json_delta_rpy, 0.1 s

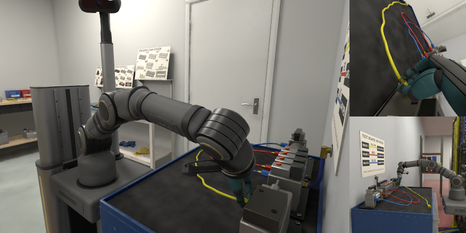R 589 24 57, 21 11 -97, -22 97 7, 7, tips 16 31 103, 20 50 107, 3 51 105. Base. Camera 703 -377 324, -59 78 -20, 80 60 0

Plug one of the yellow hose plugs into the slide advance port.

{"arm": {"position": {"x": -1.3, "y": 0.9, "z": -0.3}, "grip": 0.00}}
